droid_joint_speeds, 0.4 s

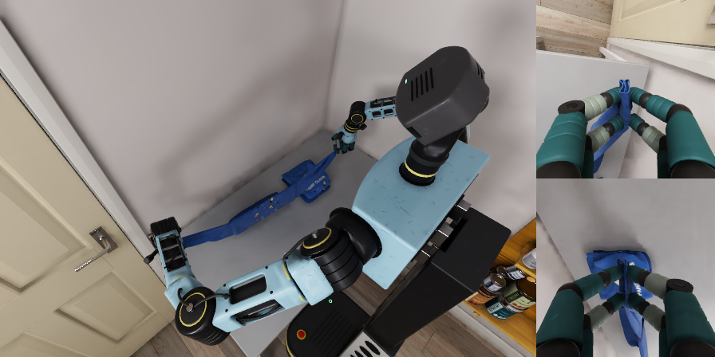R joints 60 77 -88 101 72 -55 -134, 447 -396 231, 18 1 -98, -95 28 -17, 2, tips 18 -10 129, 19 7 129, -19 9 129, -19 -8 129. L joints 42 60 -57 80 64 -55 -152, 558 408 231, 36 -1 -93, 92 17 36, 0, tips 18 9 129, 19 -8 129, -19 -7 129, -19 9 130. Torso joints 939. Base. Camera -25 480 1146, 48 -44 -76, -69 -72 -2

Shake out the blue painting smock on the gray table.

[-0.21, 0.08, -0.11, 0.15, -0.22, 0.21, 0.17, 1.00, 0.000, 0.000, 0.000, 0.000, 0.000, 0.000, 0.000, 0.000, 0.000, 0.000, 0.000, 0.000, -0.22, 0.13, -0.06, 0.12, 0.01, 0.13, 0.02, 1.00, 0.000, 0.000, 0.000, 0.000, 0.000, 0.000, 0.000, 0.000, 0.000, 0.000, 0.000, 0.000, 0.000, 0.000, 0.000, 0.000]
